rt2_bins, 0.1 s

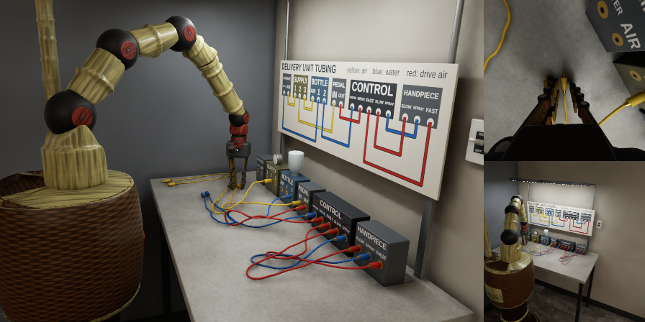R 612 330 20, 0 0 -100, 82 -58 0, 24. Base. Camera 128 -1084 516, 32 91 -26, 94 -33 2

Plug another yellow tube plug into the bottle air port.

0 128 128 128 128 128 130 228 128 128 128
